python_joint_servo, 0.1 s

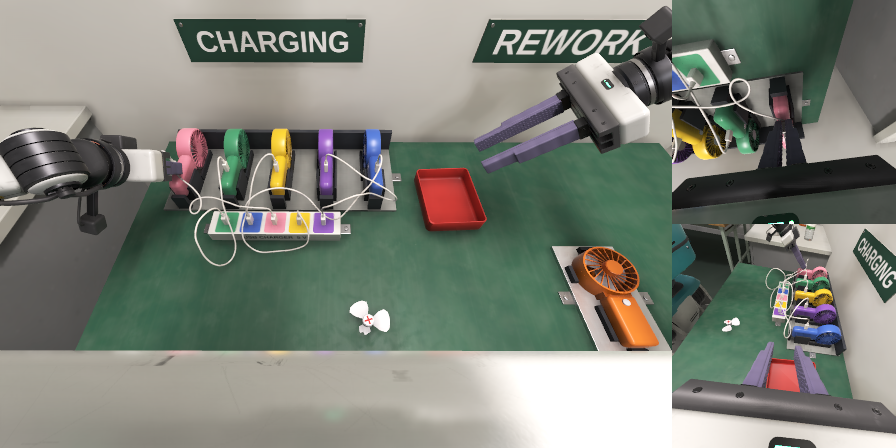R joints 67 65 -63 86 -54 79 106, 479 -245 199, 1 75 -66, 100 0 1, 38. L joints 76 72 -96 116 -141 50 -116, 545 335 93, 66 0 -75, 1 100 1, 7. Torso joints 376. Base. Head 0 58. Camera 136 -1 530, 53 0 -85, 0 -100 0
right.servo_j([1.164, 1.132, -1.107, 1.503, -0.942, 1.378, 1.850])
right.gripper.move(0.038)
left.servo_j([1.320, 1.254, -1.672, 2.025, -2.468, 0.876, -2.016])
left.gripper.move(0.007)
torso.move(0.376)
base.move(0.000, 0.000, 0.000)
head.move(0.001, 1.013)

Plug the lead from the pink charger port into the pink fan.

right.servo_j([1.168, 1.123, -1.109, 1.493, -0.946, 1.383, 1.853])
left.servo_j([1.304, 1.233, -1.685, 1.990, -2.456, 0.860, -2.024])
left.gripper.move(0.000)
torso.move(0.375)
head.move(0.003, 1.012)
